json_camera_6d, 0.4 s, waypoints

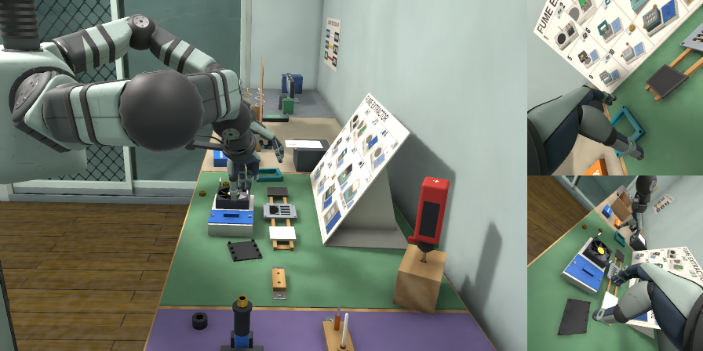R -48 31 918, -4 93 37, 27 -35 90, 57, tips 13 5 105, 20 74 106, 6 74 105, -8 34 55. L -1 -48 1284, -3 93 36, -99 1 -12, 81, tips 12 11 103, 20 -88 105, 6 -89 105, -9 -34 55. Base. Camera 495, 3 -93 -36
{"right": {"position": [-0.048, 0.031, 0.918], "rotation": [-0.963, -0.131, 0.235, 0.267, -0.347, 0.899], "gripper": 0.057, "thumb": [0.013, 0.005, 0.105], "index": [0.020, 0.074, 0.106], "middle": [0.006, 0.074, 0.105], "ring": [-0.008, 0.034, 0.055]}, "left": {"position": [-0.001, -0.048, 1.284], "rotation": [0.119, 0.358, -0.926, -0.992, 0.012, -0.123], "gripper": 0.081, "thumb": [0.012, 0.011, 0.103], "index": [0.020, -0.088, 0.105], "middle": [0.006, -0.089, 0.105], "ring": [-0.009, -0.034, 0.055]}, "base": [0.000, 0.000, 0.000]}

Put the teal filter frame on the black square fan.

{"right": {"position": [-0.048, 0.032, 0.917], "rotation": [-0.963, -0.131, 0.235, 0.267, -0.346, 0.899], "gripper": 0.057, "thumb": [0.013, 0.005, 0.105], "index": [0.020, 0.074, 0.106], "middle": [0.006, 0.074, 0.105], "ring": [-0.008, 0.034, 0.055]}, "left": {"position": [0.015, -0.036, 1.338], "rotation": [0.145, 0.363, -0.920, -0.989, 0.025, -0.145], "gripper": 0.080, "thumb": [0.012, 0.011, 0.103], "index": [0.020, -0.089, 0.105], "middle": [0.006, -0.089, 0.105], "ring": [-0.009, -0.034, 0.055]}, "base": [0.000, 0.000, 0.000]}
